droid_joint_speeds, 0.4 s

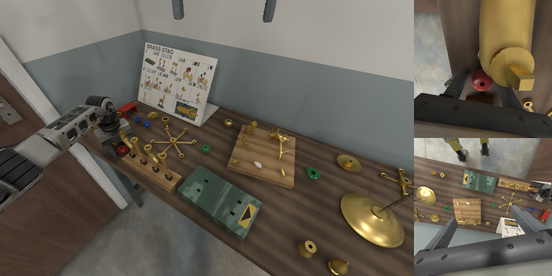R joints 144 -2 -116 62 -31 98 -125, 402 30 494, 0 0 -100, 0 100 0, 110. L joints 48 40 -42 53 -125 85 53, 521 410 15, 0 0 -100, 78 -63 0, 62. Torso joints 457. Base. Head 8 45. Camera 120 11 533, 70 10 -71, 14 -99 0

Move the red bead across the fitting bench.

[0.00, 0.00, 0.00, 0.00, 0.00, 0.00, 0.00, 0.00, 0.00, 0.00, 0.00, 0.00, 0.00, 0.00, 0.00, 0.78, 0.000, 0.000, 0.000, 0.000, 0.00, 0.00]
